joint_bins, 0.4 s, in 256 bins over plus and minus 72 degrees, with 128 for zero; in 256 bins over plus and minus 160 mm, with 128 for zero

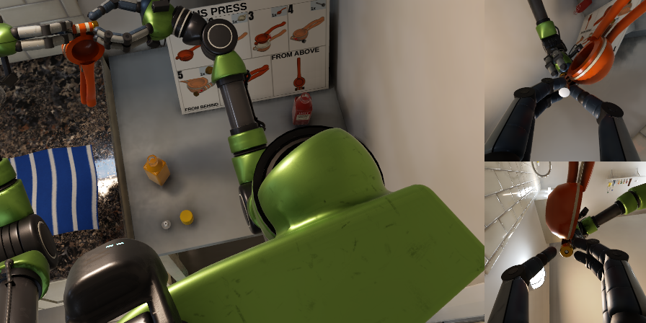R joints 21 11 99 91 -49 -156, 634 -198 482, 30 91 27, -95 32 -3, 25, tips 0 -22 146, 12 21 147, -12 20 147. L joints -15 43 81 37 -90 -106, 650 -137 501, -25 -92 -30, 75 2 -67, 5, tips 0 13 145, 12 -7 146, -12 -9 145. Torso joints 819. Base. Camera 8 -57 1347, 26 -20 -94, -61 -79 0

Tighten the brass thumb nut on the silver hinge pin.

128 129 128 125 126 133 20 128 132 128 128 124 128 128 125 128 128 127 129 129 130 127 0 128 128 128 128 128 128 128 128 128 128 128 128 128
